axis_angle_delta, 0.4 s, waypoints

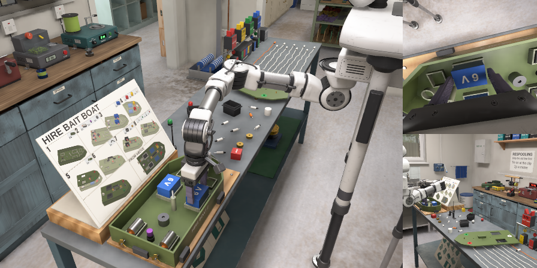R 532 497 69, 1 0 -100, -2 100 0, 78. Base. Camera 149 1178 790, 39 -74 -55, -89 -46 -2

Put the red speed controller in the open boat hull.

position: -0.1 -4.3 6.0; rotation: 0.09 -0.13 0.99 1.0
base: 0.0 0.0 0.0
